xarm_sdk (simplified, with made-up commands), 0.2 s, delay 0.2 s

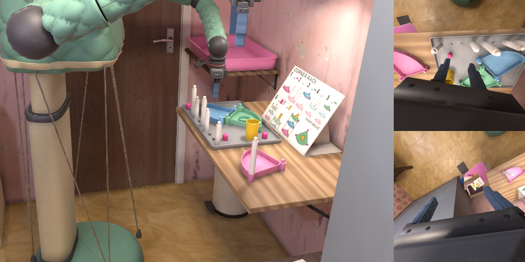R 523 -763 1463, 0 0 -100, 0 100 0, 110. L 562 74 1007, 0 0 -100, -1 100 0, 44. Base. Camera 382 -1832 1712, 5 91 -42, 100 -3 5
right.set_servo_cartesian([523.4, -763.4, 1463.0, 179.9, -0.1, -180.0])
right.set_gripper_position(850)
left.set_servo_cartesian([561.7, 73.6, 1006.9, -179.8, 0.2, -179.4])
left.set_gripper_position(338)
base.move(0.0, 0.0, 0.0)

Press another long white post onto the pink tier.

right.set_servo_cartesian([523.0, -762.8, 1463.5, 180.0, -0.1, -180.0])
left.set_servo_cartesian([533.5, 155.8, 989.8, -179.9, 0.0, -179.3])
